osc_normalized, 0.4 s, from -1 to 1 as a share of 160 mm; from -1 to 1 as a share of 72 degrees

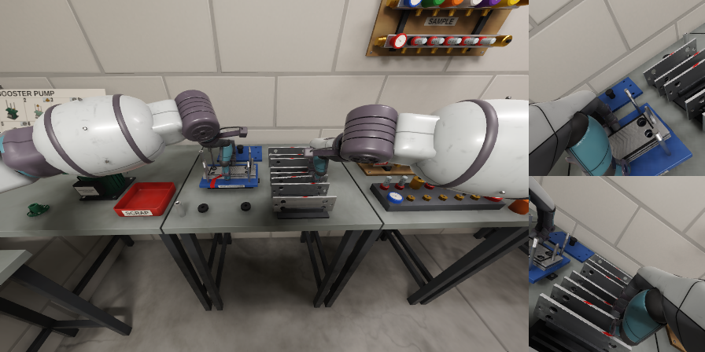R 704 -171 897, 17 0 -99, 99 0 17, 0, tips 21 47 153, 29 66 155, 6 67 154. L 775 109 877, 1 -2 -100, -100 2 -1, 53, tips 21 -20 153, 30 -93 155, 5 -93 155. Base. Head -1 37. Camera 268 -2 1230, 79 -2 -61, -2 -100 0

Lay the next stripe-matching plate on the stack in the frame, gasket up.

[0.001, 0.001, 0.183, 0.000, 0.000, 0.000, 0.99, 0.000, 0.000, 0.000, 0.000, 0.000, 0.000, 0.000, 0.000, 0.000, 0.001, -0.001, 0.008, 0.000, 0.000, 0.000, 0.11, -0.001, 0.099, 0.015, 0.001, -0.068, 0.008, -0.002, -0.048, 0.013, 0.000, 0.000, 0.000, 0.000, 0.000]
